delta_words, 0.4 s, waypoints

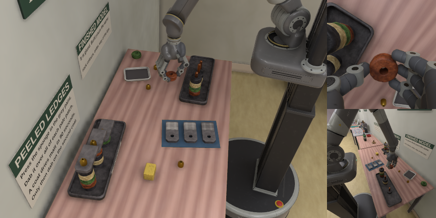R 58 898 1185, -1 100 0, -96 -1 -27, 47, tips 0 -32 175, 30 27 176, 0 38 179, -30 26 176. Base. Camera 1027, 1 69 72, 100 -2 0

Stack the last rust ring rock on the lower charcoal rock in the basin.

R right 138 up 39 away 82 tipright 1 close 15t500508498i500500500m500486497r500500500 B500500500
